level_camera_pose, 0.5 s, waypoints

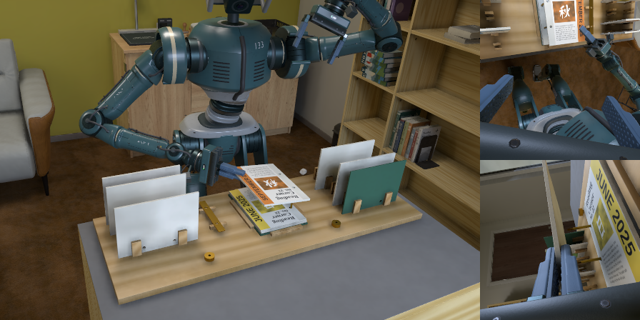R 43 669 1134, 92 7 -38, -9 99 -4, 5. L 239 341 1311, -36 90 -24, -92 -38 -9, 110. Base. Camera 1609, 3 48 88, 100 -6 0
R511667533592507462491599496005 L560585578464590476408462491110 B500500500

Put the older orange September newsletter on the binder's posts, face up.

R511669533592506462491599495000
